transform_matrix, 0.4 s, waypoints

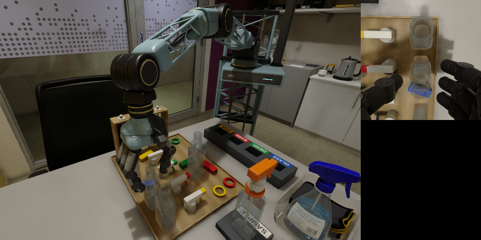R 987 -185 133, 7 10 -99, 79 -61 -1, 57, tips 0 -41 176, 30 39 178, 0 39 178, -30 39 178. Base. Camera 1329 19 508, -84 -29 -47, -33 94 2
matrix: 0.611 0.789 0.068 0.987 0.782 -0.614 0.103 -0.185 0.123 -0.010 -0.992 0.133; gripper: 0.057; thumb: 0.000 -0.041 0.176; index: 0.030 0.039 0.178; middle: 0.000 0.039 0.178; ring: -0.030 0.039 0.178
base: 0.000 0.000 0.000

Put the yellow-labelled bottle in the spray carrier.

matrix: 0.612 0.788 0.073 0.987 0.781 -0.616 0.102 -0.185 0.125 -0.005 -0.992 0.090; gripper: 0.058; index: 0.030 0.040 0.178; middle: 0.000 0.040 0.178; ring: -0.030 0.040 0.178
base: 0.000 0.000 -0.001
